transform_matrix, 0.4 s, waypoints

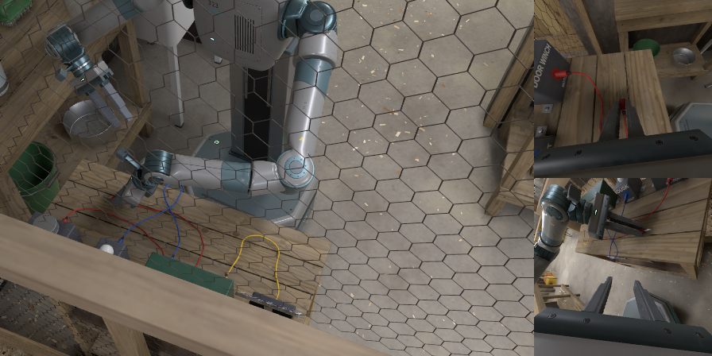R 473 -179 124, 15 69 -71, 15 -72 -68, 50. L 651 -90 17, 8 -56 -82, -99 -15 0, 13. Base. Camera 1310 636 1388, -54 -23 -81, -43 90 4
right matrix: 0.977 0.150 0.153 0.473 0.003 -0.722 0.692 -0.179 0.214 -0.676 -0.705 0.124; gripper: 0.050
left matrix: 0.126 -0.989 0.082 0.651 -0.811 -0.151 -0.565 -0.090 0.571 0.004 -0.821 0.017; gripper: 0.013
base: 0.000 0.000 0.000

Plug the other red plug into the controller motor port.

right matrix: 0.977 0.150 0.153 0.473 0.003 -0.723 0.691 -0.179 0.214 -0.675 -0.706 0.124
left matrix: 0.181 -0.977 0.110 0.653 -0.787 -0.212 -0.579 -0.080 0.590 0.018 -0.808 0.034; gripper: 0.000
